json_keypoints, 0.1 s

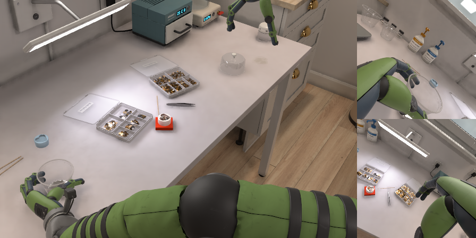R 688 -210 1049, 0 0 -100, 100 0 0, 118, tips 15 -28 141, 23 110 144, 6 110 144. L 881 358 799, 47 -81 -35, -86 -50 0, 83, tips 15 10 144, 23 -89 144, 6 -88 144. Camera 247 773 1585, 44 -64 -63, -80 -60 4
{"right": {"points": [688.5, -210.2, 1168.7, 619.2, -210.3, 1048.9, 757.3, -210.4, 1048.6], "thumb": [15.1, -27.7, 140.8], "index": [23.2, 110.2, 143.8], "middle": [6.2, 110.4, 143.8]}, "left": {"points": [824.4, 455.4, 840.8, 836.4, 332.2, 799.2, 925.6, 384.0, 799.5], "thumb": [15.0, 9.6, 143.9], "index": [22.9, -89.3, 143.9], "middle": [6.1, -87.9, 143.5]}}

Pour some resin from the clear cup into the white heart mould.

{"right": {"points": [688.5, -210.0, 1168.7, 619.3, -210.1, 1048.8, 757.4, -210.1, 1048.7]}, "left": {"points": [825.0, 455.0, 851.4, 843.8, 335.6, 809.8, 919.7, 379.7, 810.0], "thumb": [15.1, 3.3, 145.5], "index": [22.4, -82.6, 143.9], "middle": [6.1, -84.9, 142.9]}}
